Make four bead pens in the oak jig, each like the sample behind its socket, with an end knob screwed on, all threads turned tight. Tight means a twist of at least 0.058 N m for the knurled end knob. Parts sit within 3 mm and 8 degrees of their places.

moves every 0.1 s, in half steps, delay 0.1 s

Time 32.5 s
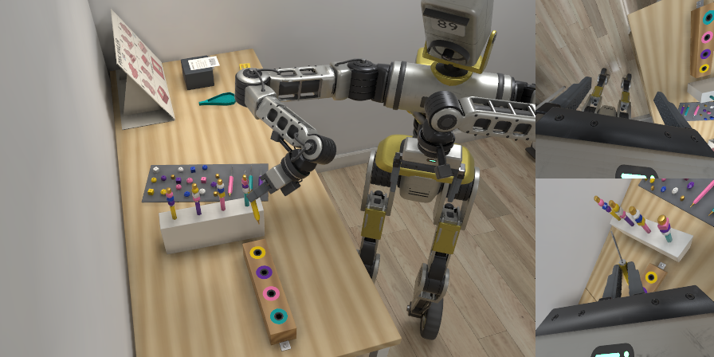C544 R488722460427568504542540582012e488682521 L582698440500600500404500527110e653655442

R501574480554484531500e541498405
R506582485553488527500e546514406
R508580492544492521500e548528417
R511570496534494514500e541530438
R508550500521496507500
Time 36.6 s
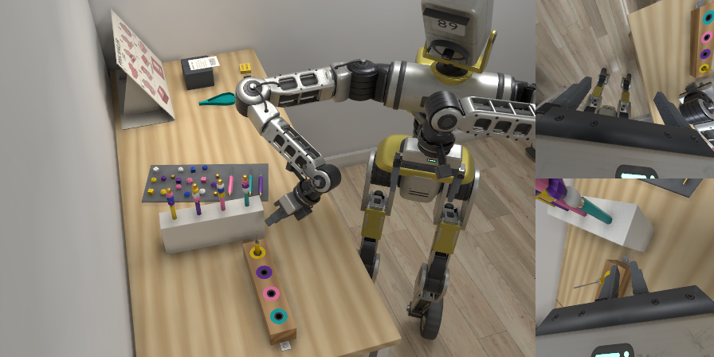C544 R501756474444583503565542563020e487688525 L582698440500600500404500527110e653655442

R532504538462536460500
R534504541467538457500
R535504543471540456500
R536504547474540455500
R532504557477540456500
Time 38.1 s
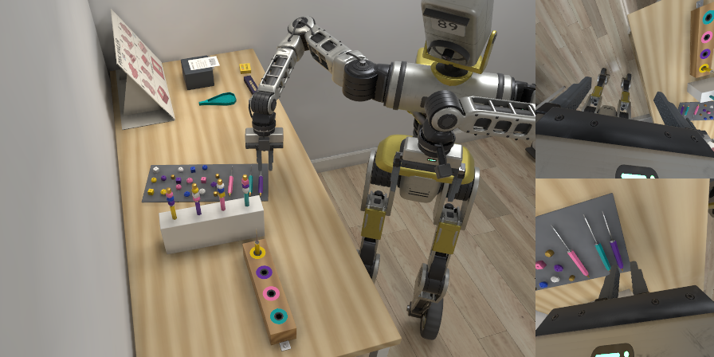C544 R494764533500598481600500500020e526688604 L582698440500600500404500528110e653655442

R483532519e485472492
R496524501e485494492
hold
hold
R500500498
hold
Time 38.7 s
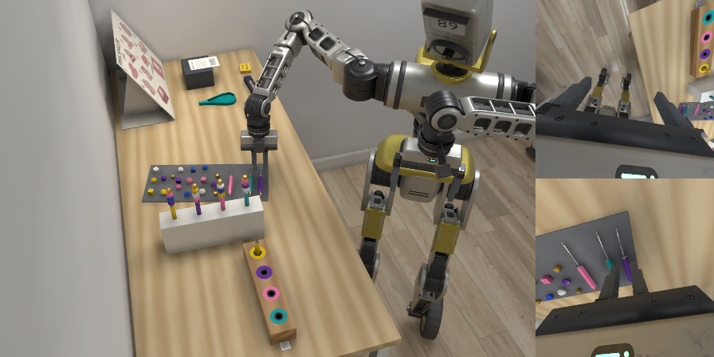C544 R491770538500598481600500500020e524683603 L582698440500600500404500528110e653655442

R500508498
R501522494
R501532494
R499532494500502500500
R501526496
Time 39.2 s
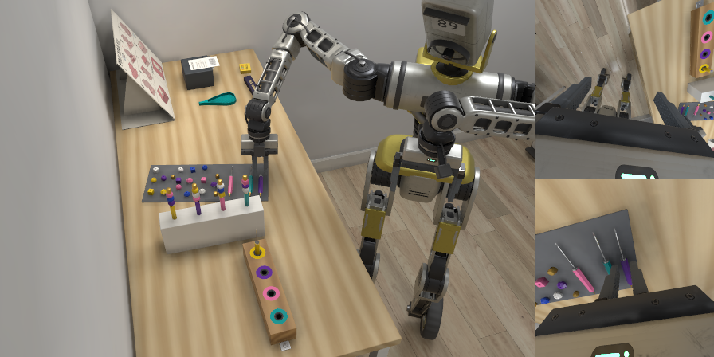C544 R491774536500598481600500500020e522684602 L582698440500600500404500528110e653655442

R501520496
R500512498
hold
hold
hold
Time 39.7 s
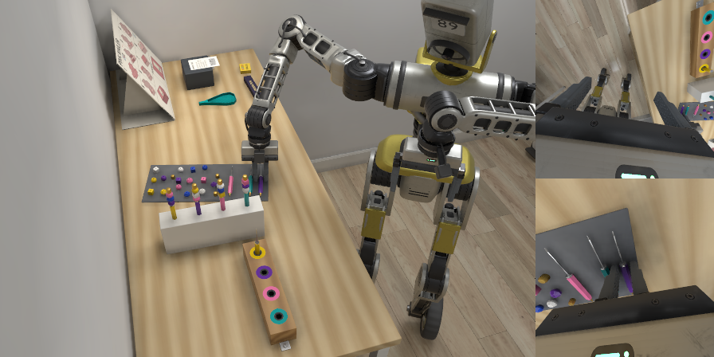C544 R491778536500598481600500500020e519686600 L582698440500600500404500527110e653655442

R500500500500500500480
hold
hold
hold
R500488500
R500470500e513494507
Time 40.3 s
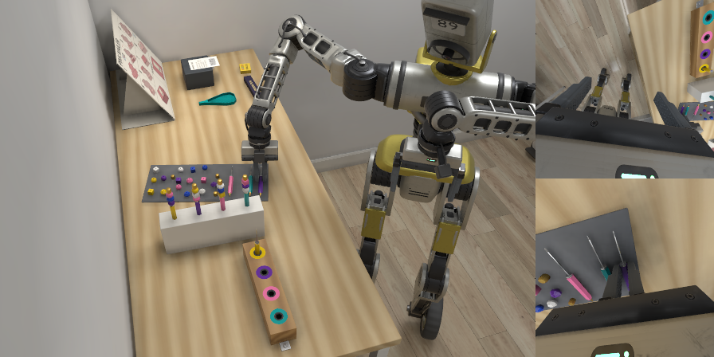C544 R491778536500598481600500500012e519686600 L582698440500600500404500528110e653655442

R500444498497494503500e529488517
R499420494493484511500e544478524
R499400487492474517500e549472526
R499386479489466522500e549476520
R498400475491468522500e538484515
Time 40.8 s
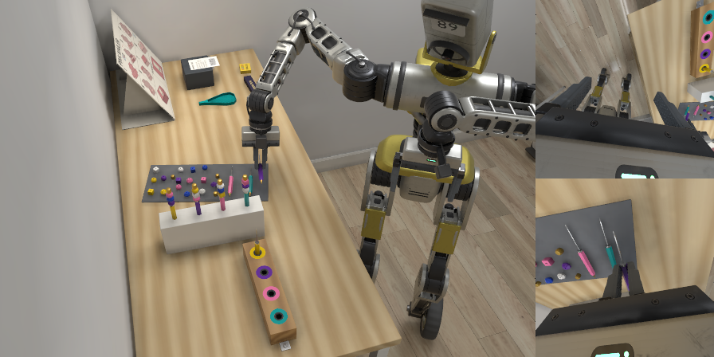C544 R491758534494597476599510513012e531680606 L582698440500600500404500528110e653655442

R497436479494476517500
R496460483495484511500
R496466483496486509500
R498468481496486509500e503540505
R500468484496486509500e503592507 Le500502500
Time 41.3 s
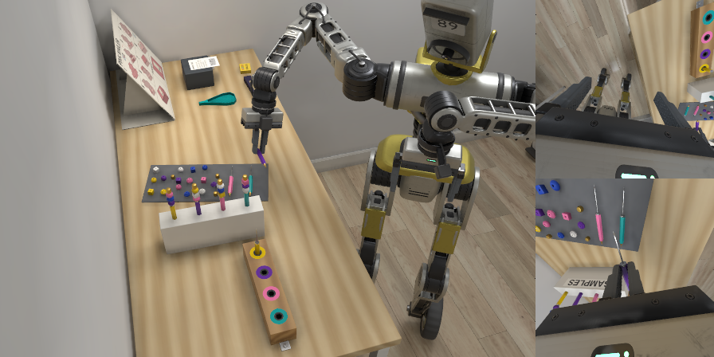C544 R490742528486594469592524531012e534682607 L582698440500600500404500527110e653655442

R497466485496488509500e498578500
R495446468495478519500e487530495
R495418443495464532500e466504486
R493406422493456539500e446498475
R494410410494454542500e430496465
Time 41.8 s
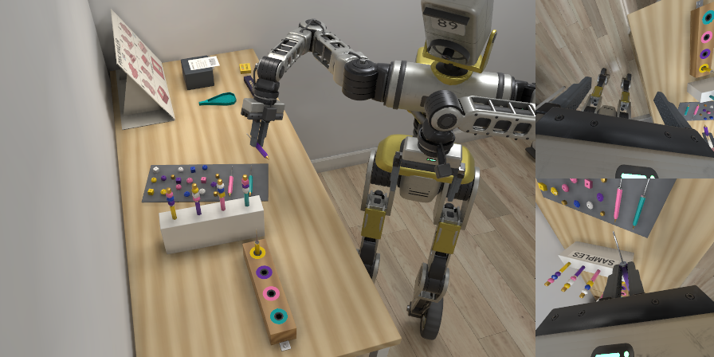C544 R489729520478590462579539546012e531692606 L582698440500600500404500528110e653655442

R494418402495454546500
R493428396499456549500
R497444390500458551500
R498454387502460552500e415484417
R500468385504462554500e420490403
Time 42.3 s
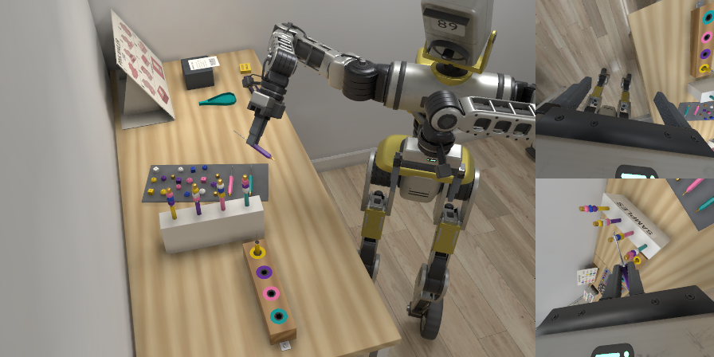C544 R487708494460575448531565570012e509687592 L582698440500600500404500528110e653655442

R500482385506464555500
R502498385508466555500
R504514386509470558500
R506534393511472560500
R509552399513474560500
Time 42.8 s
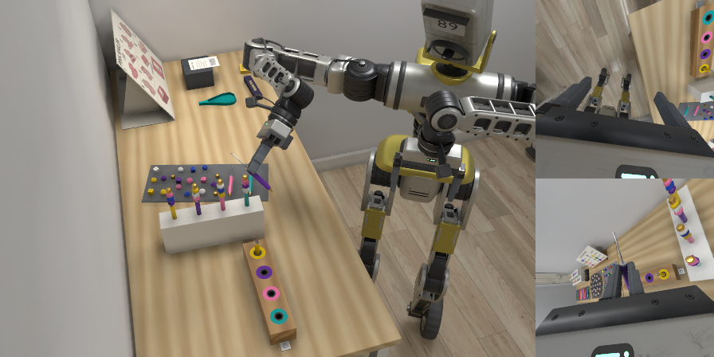C544 R488705459444552436467557575012e489687557 L582698440500600500404500527110e653655442

R510572412515480559500
R513588427516482557500
R514602448514484555500
R514612468515488551500e506548440
R511606486513492542500
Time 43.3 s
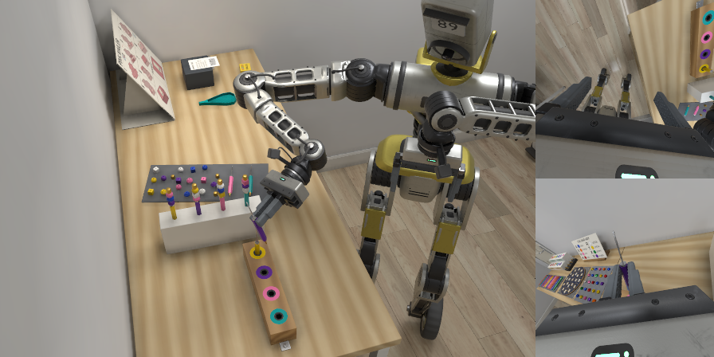C544 R491724440435531430434524572012e487697537 L582698440500600500404500528110e653655442

R511586498509496533500
R507566504508498520500
R503544503504498509500
R500524502
hold
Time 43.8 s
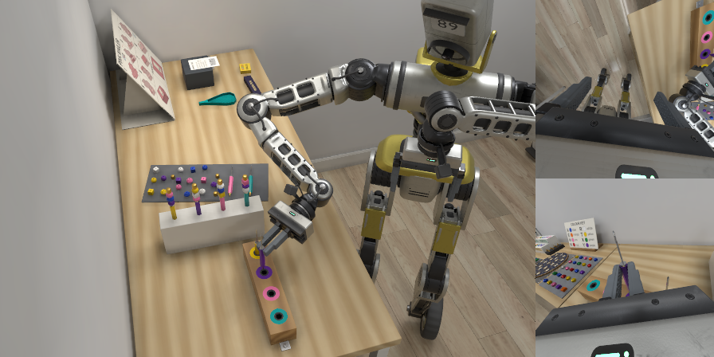C544 R494746438432519429428500569012e489707529 L582698440500600500404500528110e653655442

hold
hold
R504506501500502500500
R506512499
R504522499
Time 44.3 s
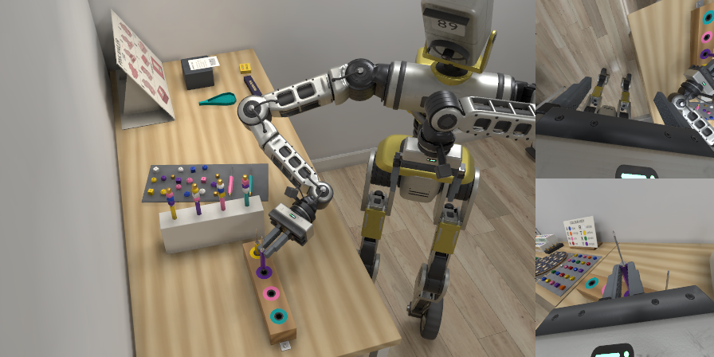C544 R495748438432519430428500570012e489708528 L582698440500600500404500528110e653655442

R500526500
R500526500
R500522500
R500520500
R500520500
